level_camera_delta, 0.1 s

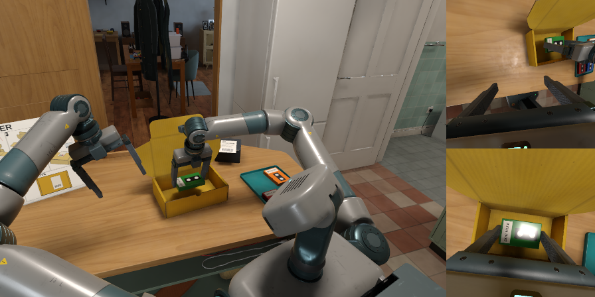R -101 652 909, -14 95 28, 89 -1 46, 107. L -280 521 704, 30 94 16, 84 -34 42, 128. Base. Camera 1631, 2 49 87, 100 -5 0

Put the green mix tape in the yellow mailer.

R500544501500499501491 L500500500500500500500 B500500500
